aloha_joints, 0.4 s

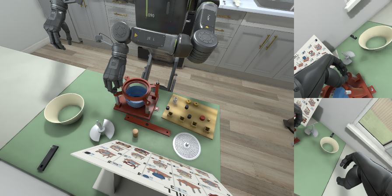R joints 122 88 -111 125 71 -66 41, 413 -374 230, 0 0 -100, 100 -1 0, 34, tips 15 22 124, 24 71 125, 7 71 125, -10 40 66, -22 39 60. L joints 79 7 -81 89 38 -90 77, 522 -65 144, 1 2 -100, -100 1 -1, 10, tips 15 -33 125, 24 -57 125, 6 -59 125, -10 -43 56, -22 -42 51. Torso joints 271. Base. Camera 866 191 562, -62 -19 -76, -32 95 3
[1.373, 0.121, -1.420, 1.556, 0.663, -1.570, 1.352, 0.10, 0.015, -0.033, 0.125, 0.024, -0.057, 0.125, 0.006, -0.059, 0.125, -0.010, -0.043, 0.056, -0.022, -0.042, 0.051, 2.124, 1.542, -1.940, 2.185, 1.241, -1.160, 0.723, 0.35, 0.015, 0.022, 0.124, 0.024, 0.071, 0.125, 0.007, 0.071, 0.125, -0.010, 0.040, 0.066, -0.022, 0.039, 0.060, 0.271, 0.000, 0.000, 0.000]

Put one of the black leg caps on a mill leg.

[1.369, 0.123, -1.422, 1.558, 0.656, -1.563, 1.355, 0.00, 0.016, -0.045, 0.121, 0.023, -0.053, 0.123, 0.006, -0.053, 0.123, -0.010, -0.043, 0.056, -0.021, -0.041, 0.052, 2.124, 1.542, -1.940, 2.185, 1.242, -1.160, 0.723, 0.35, 0.015, 0.022, 0.124, 0.024, 0.071, 0.125, 0.007, 0.071, 0.125, -0.010, 0.040, 0.066, -0.021, 0.039, 0.059, 0.271, 0.000, 0.000, 0.000]
